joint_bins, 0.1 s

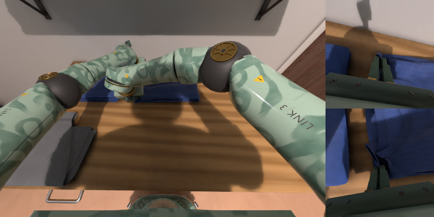R joints 109 -18 -117 62 -123 75 62, 587 133 779, 44 -1 -90, 9 -99 6, 3. L joints 91 9 -85 37 74 -48 -133, 819 136 779, 65 -10 -75, -8 -99 7, 6. Torso joints 189. Base. Head 0 54. Camera 208 0 1211, 58 0 -81, 0 -100 0

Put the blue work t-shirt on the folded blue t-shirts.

128 128 128 128 128 128 128 0 128 129 128 130 127 127 130 17 128 128 128 128 128 128
